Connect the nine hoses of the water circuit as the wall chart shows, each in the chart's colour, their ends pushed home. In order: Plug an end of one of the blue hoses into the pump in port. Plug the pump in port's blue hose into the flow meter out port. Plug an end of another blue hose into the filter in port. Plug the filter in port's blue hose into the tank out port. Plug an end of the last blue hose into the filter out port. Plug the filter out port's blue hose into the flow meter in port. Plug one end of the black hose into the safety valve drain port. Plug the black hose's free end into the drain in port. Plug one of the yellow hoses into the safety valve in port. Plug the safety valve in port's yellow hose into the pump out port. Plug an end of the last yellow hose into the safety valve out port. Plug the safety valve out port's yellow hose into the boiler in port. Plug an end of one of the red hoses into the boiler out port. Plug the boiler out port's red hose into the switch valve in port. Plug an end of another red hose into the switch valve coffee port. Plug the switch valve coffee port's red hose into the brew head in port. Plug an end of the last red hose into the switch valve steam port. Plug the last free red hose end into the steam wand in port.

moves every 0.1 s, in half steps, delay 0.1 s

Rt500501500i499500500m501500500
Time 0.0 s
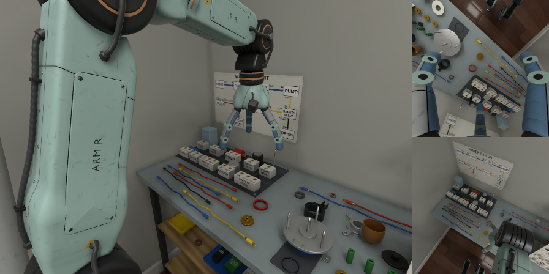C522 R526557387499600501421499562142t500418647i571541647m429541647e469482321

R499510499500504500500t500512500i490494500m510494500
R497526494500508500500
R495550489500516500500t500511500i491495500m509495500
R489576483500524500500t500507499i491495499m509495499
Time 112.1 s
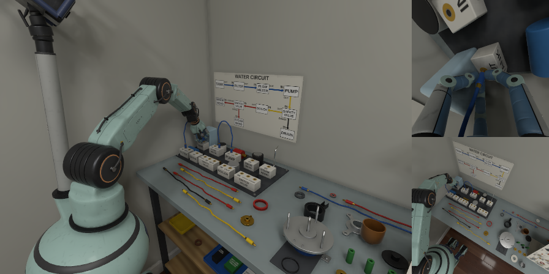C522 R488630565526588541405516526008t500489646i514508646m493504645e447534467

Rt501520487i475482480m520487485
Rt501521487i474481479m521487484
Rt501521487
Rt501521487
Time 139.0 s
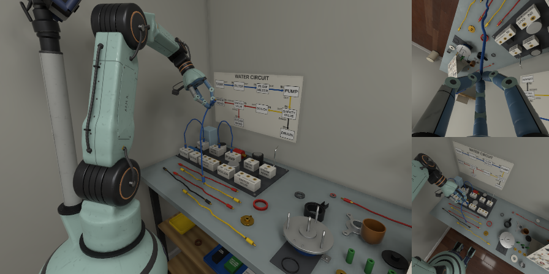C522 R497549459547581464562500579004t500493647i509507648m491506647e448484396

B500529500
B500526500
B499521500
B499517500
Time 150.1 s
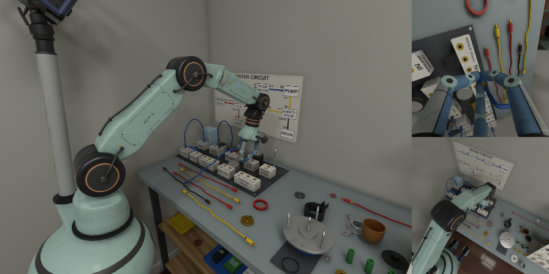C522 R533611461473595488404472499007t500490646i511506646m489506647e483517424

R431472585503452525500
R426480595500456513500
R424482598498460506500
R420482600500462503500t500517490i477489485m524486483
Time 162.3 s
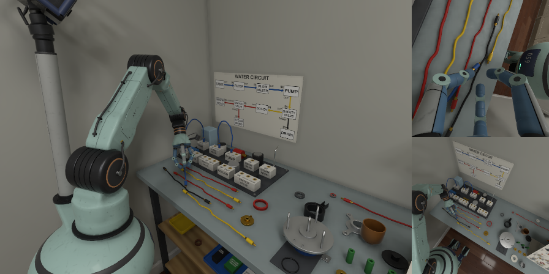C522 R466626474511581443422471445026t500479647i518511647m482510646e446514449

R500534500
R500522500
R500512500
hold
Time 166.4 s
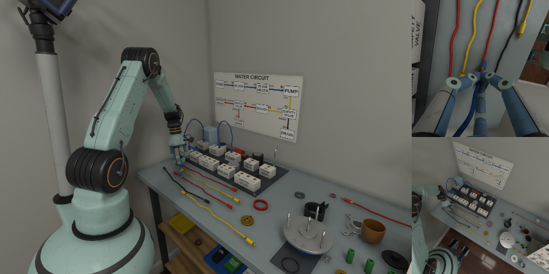C522 R458628489507598479411496454001t500493648i505503647m489507648e443507444

R450492532537542498500
R447504529521544499500
R452516526510538500500
R464524520503530500500i479488484
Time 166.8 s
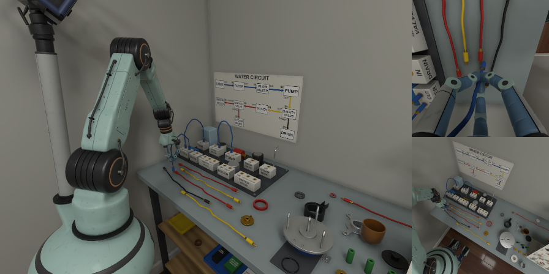C522 R447627497506600500402506484001t500493648i505503647m489507648e438500437

R479522511500518500500
R489518504499510502500
Rt500512492i487492489m518489488
Rt500497497i502501496m504497495
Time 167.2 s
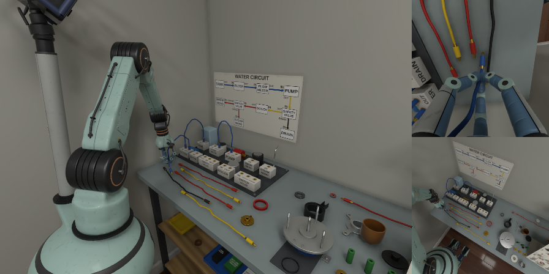C522 R443631499506600500400506497001t500493648i505503647m489507648e436502441

Rt500487498i512507499m494503498
Rt500486499i514509500m492505499
Rt500487501i514510502m491505501
Rt500495501i507504501m495503501
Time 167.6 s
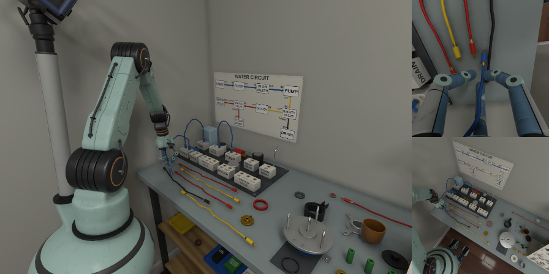C522 R443631499506600500400506496021t500481646i515509646m484509646e436503442

Ri502501501
Rt500501500i499499500
hold
hold
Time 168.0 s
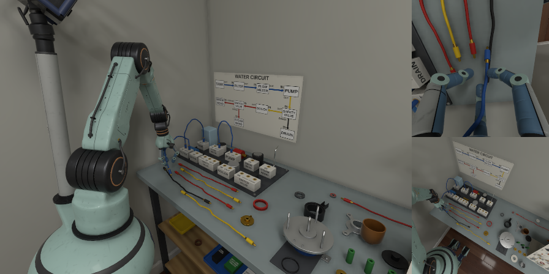C522 R443631499506600500400506496028t500478647i520511647m481511647e436503442

hold
R496508489494498488500
R494516475487496472500
R490526461481490452500
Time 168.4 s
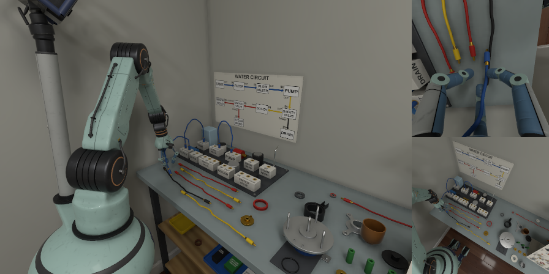C522 R443632497512599496401512495028t500478646i519511646m481511647e435503442

R489532456482484438500
R491528465491480440500
R496522482498482453500
R502514497501488473500
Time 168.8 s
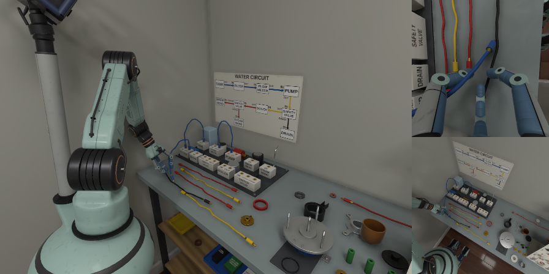C522 R442638489551586491415549481028t500478646i519511646m481511647e423509450

R505506509
hold
R502500504
hold
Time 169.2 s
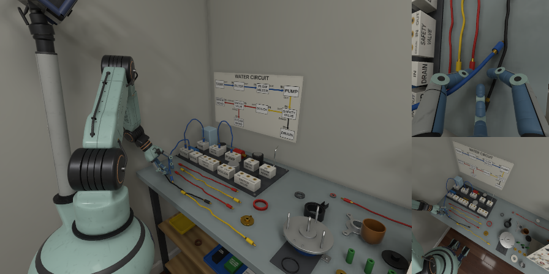C522 R443639490558581493420555479028t500478646i519511646m481511647e420512453

R500500500
R501500498497500500500
R504498488489494507500
R508496476481486515500
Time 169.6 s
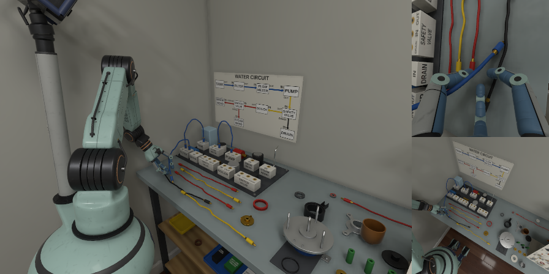C522 R443639490557582492419555477028t500478646i519511646m481511647e420512453

R515494461470478525500
R519494449463472534500
R522494446464468540500
R521494448468468541500
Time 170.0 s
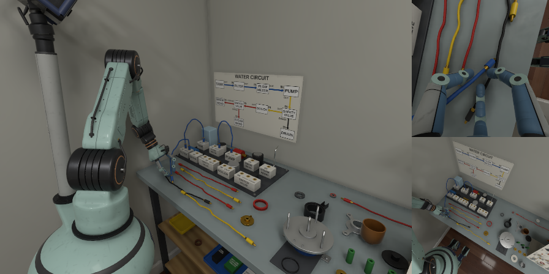C522 R446638481542589482417529453028t500478646i519511646m481511647e426508448

R515498461477472536500
R510504480486480527500
R504508498495488513500
R501508508498496503500
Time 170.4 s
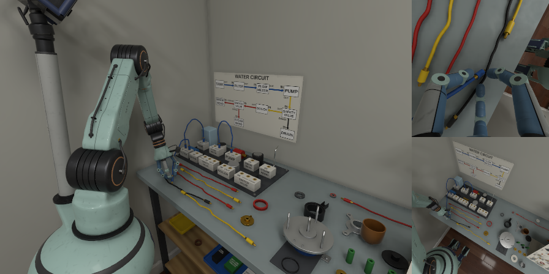C522 R449638474524594475423502436028t500478646i519511646m481511647e434504444

R499506507
hold
hold
hold
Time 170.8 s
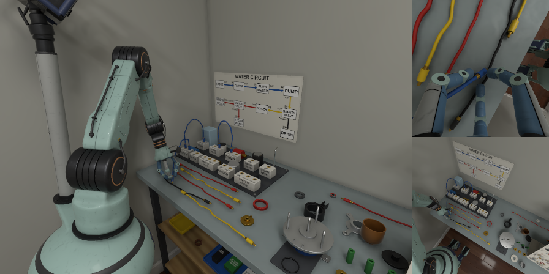C522 R449639475524594475424502435028t500478646i519511646m481511647e435506445

R506502499502512514500
R512506497505526526500
R516506495508532532500
R514506495509528530500t500505500i496498500m504497500
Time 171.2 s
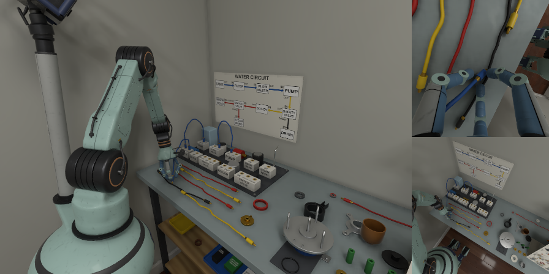C522 R450640474509596475417493445028t500478646i519511646m481511647e439506444

R507504498506518518500
Rt500505500i496498500m504497500
Rt500505500i496498500m505498500
Rt500505500i496498500m505498500
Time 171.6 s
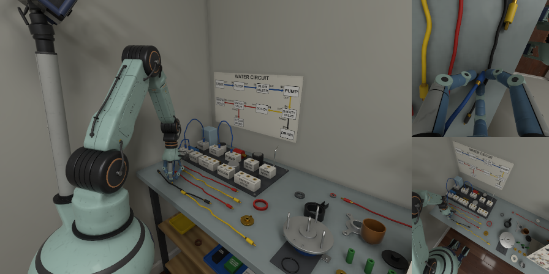C522 R451641474496598478412486454018t500483646i515509646m485508647e445505442

Rt500505500i496498500m505498500
Rt500505500i500499500m505497500
R500500500t500504498i494496497m506496497
Rt500512493i484490490m516490489
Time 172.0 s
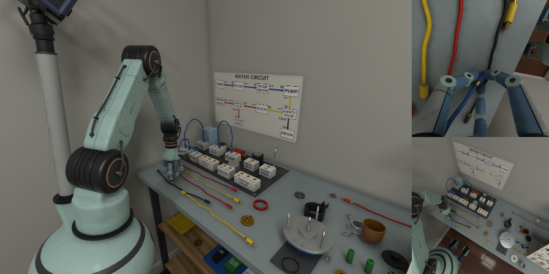C522 R451641474496598478412486454013t500487647i514508647m488507648e445505442

Rt500517489i476486484m523486483
Rt500514492i481490488m518489488
Rt500514492i480490487m518489487
Rt500516491i478489485m520487485
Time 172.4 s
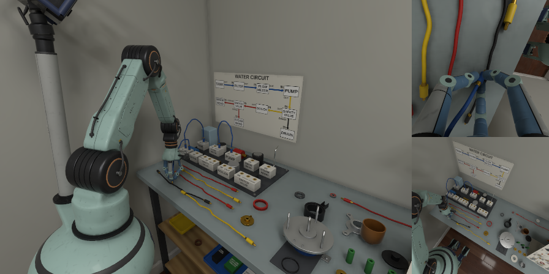C522 R451641474496598478412486454009t500489646i512506646m490507646e445505442

Rt500514492i480490487m517488487
Rt500515491i478489485m520487486
R500500500t500518489i475487482m523485482
R501490506
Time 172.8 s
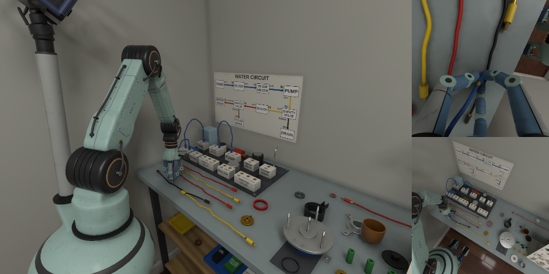C522 R451641474496598478412486454009t500489646i512506646m490507646e445505442

R506476512502502501500
R514458521508506503500t500515491i480490487m520487486
R529444528515510504500m520487485
R552440531528520507500t500516491
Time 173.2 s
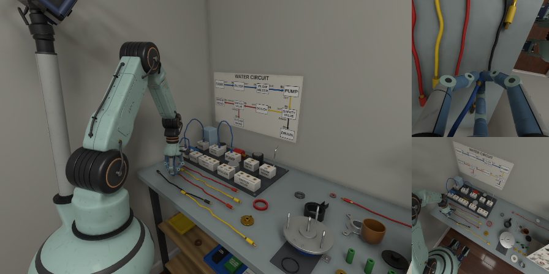C522 R453634478494598482411487456008t500489646i510506645m490506646e445503439

R574442532542528508500
R589446532552532502500t500513493i484492491m516489489
R598446533555532495500
R595450534548528487500t500514492i483491489m518488487
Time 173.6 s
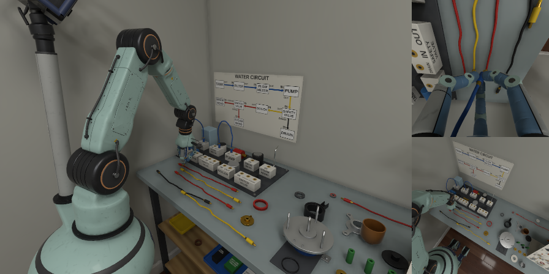C522 R470621486491598516404496473008t500489646i511506645m490506646e449495426

R593454540542526479500t500516491i480490487m520486485
R582466554528524481500t500518489i478489485m522485483
R568482569515520487500t500519489i477488484m523484482
R553496585506518492500
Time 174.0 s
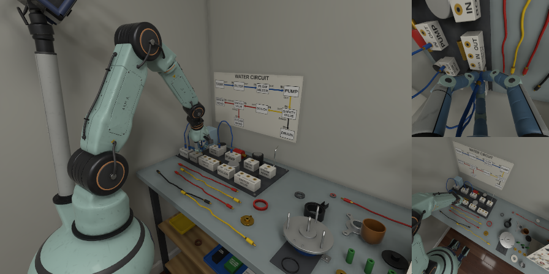C522 R490612496508591541401513492008t500489646i511506645m490506646e451492419

R546506594501518496500
R543510597499518494500
R539512594499520492500
R530512585500518490500
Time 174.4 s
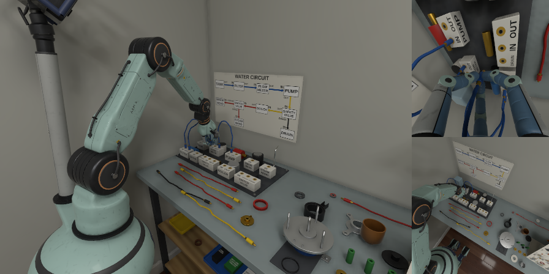C522 R500614516517590540402517505007t500489646i510506645m490506646e455501430

R523514578501516493500i477487483m524486482
R512516565501512496500
R504516554501508498500
R502516550501508498500
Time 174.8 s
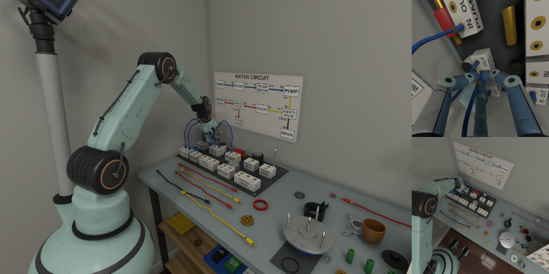C522 R505617532525589537403521516007t500489646i511506645m490507646e457511442

R500516548501508498500
R502516547501506498500
R502516542501506498500
R500512533501506498500
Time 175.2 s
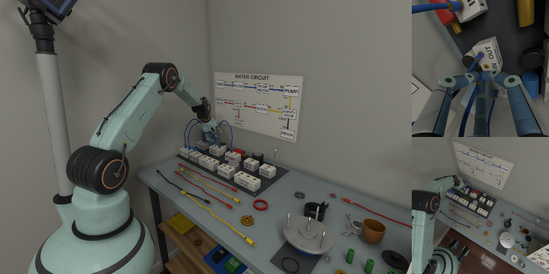C522 R505620542527589536404521521007t500489646i511506645m490507646e457520449

R498508522
R500504510
hold
hold
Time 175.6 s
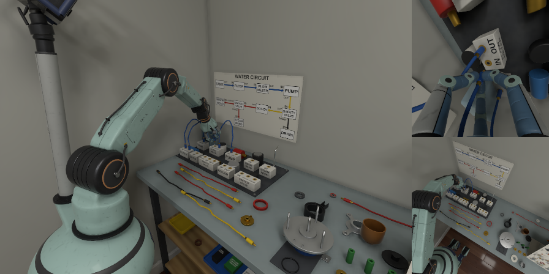C522 R505622546529589536405521523007t500489646i511506645m490507646e457524453

R502510497496504505500t500520488i475486482m525485481
R504520495493506509500i475486481m526484480
R502524497493506509500t500521487m526484479
R501520498494506508500
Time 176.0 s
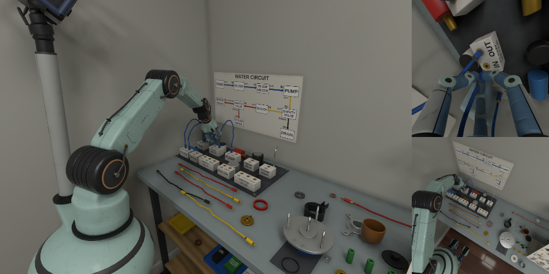C522 R505624545526591532405518525007t500489646i511505645m490506646e458526453

R502514501
R503512502
R502512504499500502500
R500512503
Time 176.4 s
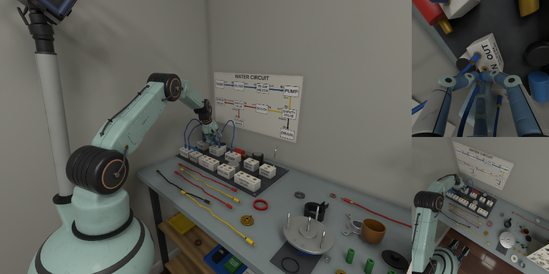C522 R506627545525592530405517526007t500489645i511505645m490506646e459530455

R500512503
R500512503
R500512503
R500512500
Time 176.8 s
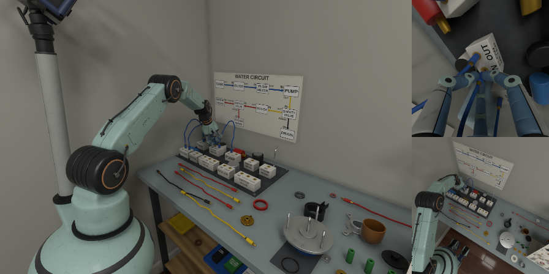C522 R506628546525592529405517526007t500489645i511505645m490506646e459531456

hold
hold
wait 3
R502514501
R502520501
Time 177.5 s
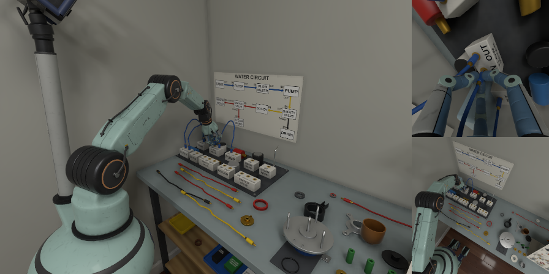C522 R505628546525592529405517526007t500489645i511505645m490506646e459531456

R502524501
R502526501
R502526501
hold
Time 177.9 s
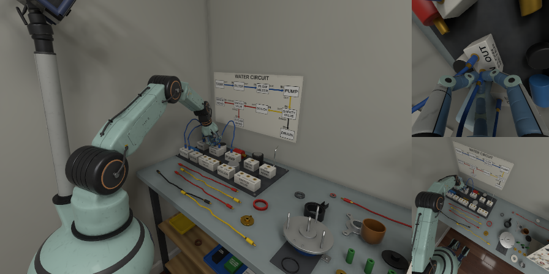C522 R505629546525592530405517526007t500489645i511505645m490506645e459532456

hold
R502512501
R502502501m526485480
R502500501t500515491i481490487m519488486
Rt500502498i494498497m505496496
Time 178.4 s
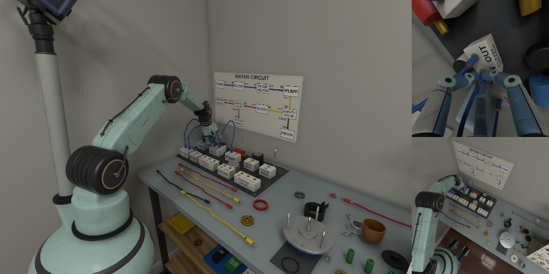C522 R505629546525592529405517526007t500489645i511505645m491507645e459532456

Rt500494501i504503501m495502501
Rt500493501i505504501m493503501
Rt500493501i505505501m493503501
Rt500493501m496502501
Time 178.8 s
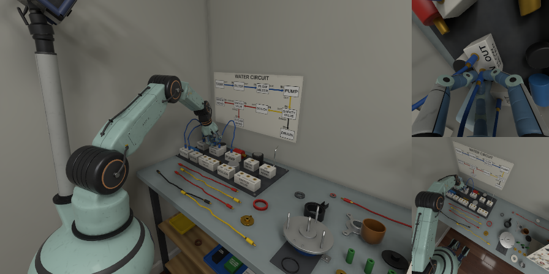C522 R505629546525592529405517527014t500486646i513507646m487508646e459531456

R503502500i501501500m499500500
R503500500t500494502
R504496501499500502500
R506490502498498503500
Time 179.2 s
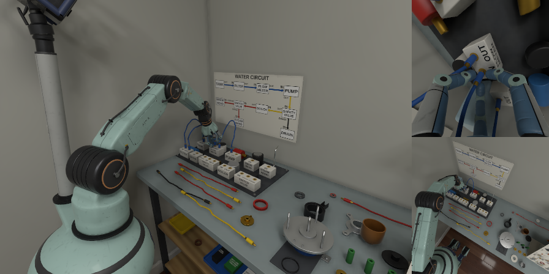C522 R505629546524592529405517527021t500483646i516510646m484510647e459531456

R506482502498498503500t500495502
R506476502498500503500
R504482501
R503490500
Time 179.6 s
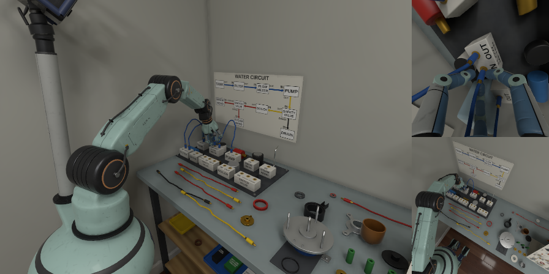C522 R505627546523593528405515527022t500481647i516510646m484509647e459532456

hold
hold
R498488506
R495484509t500504500i497498500m504498500
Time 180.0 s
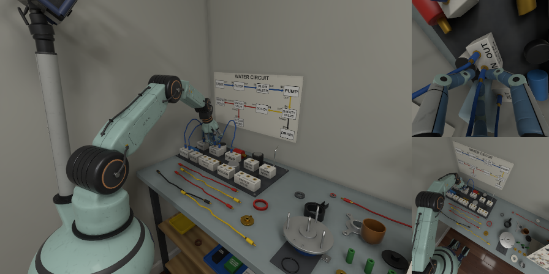C522 R505626546522594527405515526022t500480647i516510646m484509646e459531456

R497486508t500506499
Rt500507499i497498500m504498500
Rt500506500i496498501m504497500
Rt500505500i497498500m504497500
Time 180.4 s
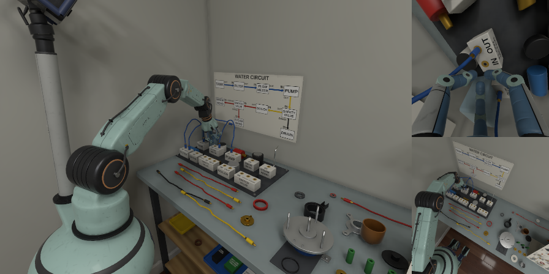C522 R505624547522593528405515526014t500486646i514508646m487508647e458531456

Rt500505500i496498500m504497500
Rt500505500i495497500m505498500
Rt500505500m505498500
Rt500505500i496497500m505498500
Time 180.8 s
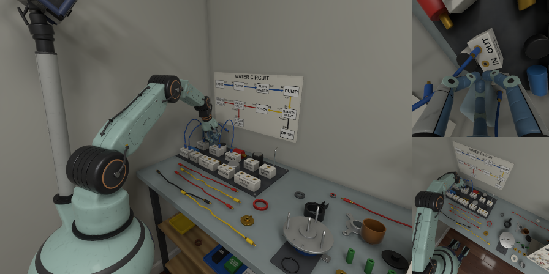C522 R505624547522593528405515526004t500492647i510506647m491505647e458531456

Rt500506500i495497500m505497500
Rt500507499i494496499m506496499
R504504495i493496499m507495499
R506508489t500505497i495497497m505496497
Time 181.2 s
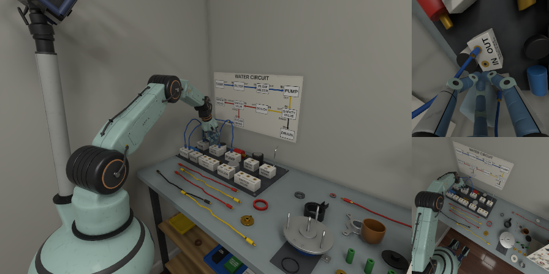C522 R505624547522593528405515526000t500494649i508505649m493505649e458531456

R505514494t500511494i489493493m512492492
R501520498t500518490i480488486m521487485
R500522500t500524486i473484479m528483478
R500518500t500525485i472483478m529482477
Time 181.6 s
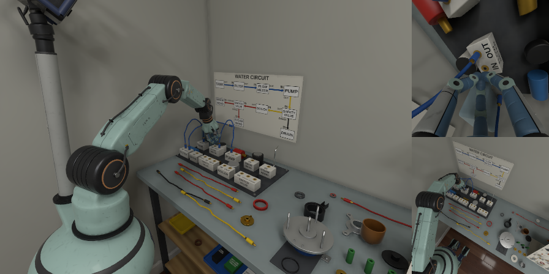C522 R506627546522593528405515526000t500495648i506504648m494505649e459532456

R500512500t500524485m528482477
hold
hold
hold
